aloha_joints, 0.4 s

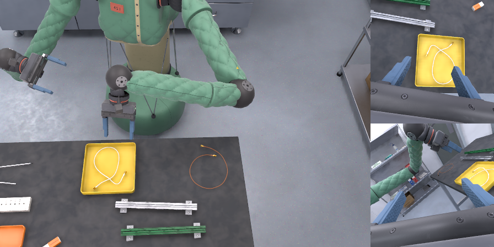R joints 25 31 -1 130 -79 68 -6, 616 -159 228, 20 98 -7, 92 -21 -33, 110. L joints 75 37 -59 114 -126 103 64, 802 129 196, 55 3 -83, 5 -100 0, 80. Torso joints 470. Camera 1416 432 1305, -53 -6 -84, -15 99 3
[1.316, 0.652, -1.023, 1.991, -2.199, 1.801, 1.122, 0.73, 0.438, 0.536, -0.023, 2.265, -1.382, 1.191, -0.107, 1.00, 0.470]

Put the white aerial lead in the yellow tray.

done
